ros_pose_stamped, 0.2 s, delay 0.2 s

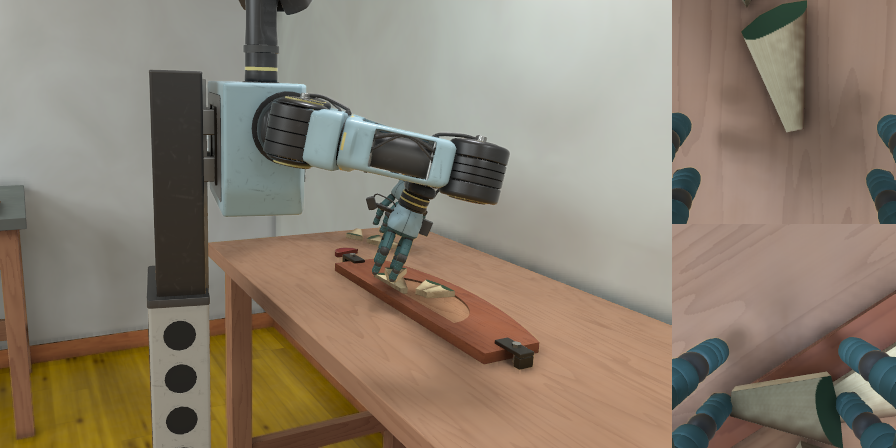R 314 -12 78, -32 12 -94, 37 93 0, 61, tips 19 -39 131, 19 39 131, -19 40 131, -19 -40 131. L 492 371 78, -9 35 -93, 97 22 -1, 105, tips 19 61 131, 19 -61 131, -19 -60 131, -19 60 131. Base. Camera -138 -1192 453, 27 94 -22, 96 -27 3
right_pose: {position: {x: 0.3138, y: -0.0122, z: 0.0779}, orientation: {x: -0.187, y: -0.967, z: -0.031, w: 0.170}}
right_gripper: {position: 0.0613}
right_thumb: {thumb_x: 0.0186, thumb_y: -0.0388, thumb_z: 0.1311}
right_index: {index_x: 0.0186, index_y: 0.0387, index_z: 0.1310}
right_middle: {middle_x: -0.0186, middle_y: 0.0400, middle_z: 0.1309}
right_ring: {ring_x: -0.0186, ring_y: -0.0399, ring_z: 0.1308}
left_pose: {position: {x: 0.4918, y: 0.3707, z: 0.0776}, orientation: {x: -0.612, y: -0.768, z: -0.113, w: 0.147}}
left_gripper: {position: 0.1050}
left_thumb: {thumb_x: 0.0186, thumb_y: 0.0607, thumb_z: 0.1309}
left_index: {index_x: 0.0186, index_y: -0.0606, index_z: 0.1310}
left_middle: {middle_x: -0.0186, middle_y: -0.0604, middle_z: 0.1312}
left_ring: {ring_x: -0.0186, ring_y: 0.0602, ring_z: 0.1312}
base: {forward: 0.0000, left: 0.0000, turn_left: 0.000}

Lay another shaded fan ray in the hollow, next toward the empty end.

right_pose: {position: {x: 0.3759, y: -0.0320, z: 0.0771}, orientation: {x: -0.520, y: -0.837, z: -0.089, w: 0.146}}
right_gripper: {position: 0.0619}
right_thumb: {thumb_x: 0.0186, thumb_y: -0.0392, thumb_z: 0.1312}
right_index: {index_x: 0.0186, index_y: 0.0390, index_z: 0.1310}
right_middle: {middle_x: -0.0186, middle_y: 0.0336, middle_z: 0.1309}
right_ring: {ring_x: -0.0186, ring_y: -0.0341, ring_z: 0.1308}
left_pose: {position: {x: 0.5297, y: 0.4933, z: 0.0763}, orientation: {x: -0.715, y: -0.675, z: -0.132, w: 0.122}}
left_gripper: {position: 0.1053}
left_thumb: {thumb_x: 0.0186, thumb_y: 0.0604, thumb_z: 0.1309}
left_index: {index_x: 0.0186, index_y: -0.0609, index_z: 0.1308}
left_middle: {middle_x: -0.0186, middle_y: -0.0607, middle_z: 0.1311}
left_ring: {ring_x: -0.0186, ring_y: 0.0605, ring_z: 0.1311}
